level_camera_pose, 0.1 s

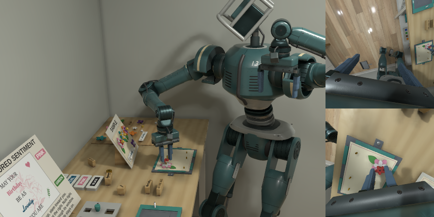R -15 743 1497, 0 100 1, -90 0 -43, 26. L 373 382 1243, 0 100 0, -76 0 65, 110. Base. Camera 790, -1 33 95, 100 4 0
R496686624500600501410500457026 L593596561500600500424500565110 B500500500

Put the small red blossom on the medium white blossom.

R496686624500600501410500457022
